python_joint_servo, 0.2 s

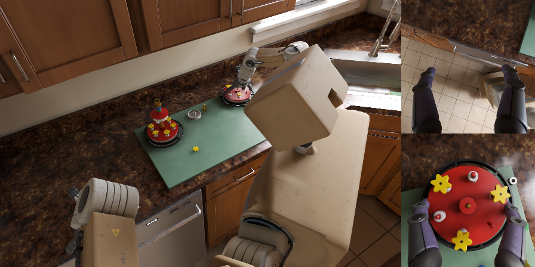R joints 104 68 -123 75 -54 -12 -127, 441 -650 47, 32 -34 -88, -73 -68 0, 126, tips 0 -80 143, 0 76 145. L joints 156 56 -126 120 -73 18 -129, 407 349 295, 47 -8 -88, -17 -98 0, 126, tips 0 75 146, 0 -74 147. Torso joints 567. Base. Camera 4 473 917, 37 -61 -70, -87 -49 -4
right.servo_j([1.816, 1.195, -2.154, 1.307, -0.950, -0.217, -2.209])
right.gripper.move(0.126)
right.move_thumb(0.000, -0.080, 0.143)
right.move_index(0.000, 0.076, 0.145)
left.servo_j([2.716, 0.984, -2.192, 2.096, -1.272, 0.306, -2.243])
left.gripper.move(0.126)
left.move_thumb(0.000, 0.075, 0.146)
left.move_index(0.000, -0.074, 0.147)
torso.move(0.567)
base.move(0.000, 0.000, 0.000)

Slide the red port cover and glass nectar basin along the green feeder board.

right.servo_j([1.814, 1.190, -2.156, 1.304, -0.950, -0.218, -2.208])
right.gripper.move(0.125)
right.move_thumb(0.000, -0.053, 0.150)
right.move_index(0.000, 0.030, 0.152)
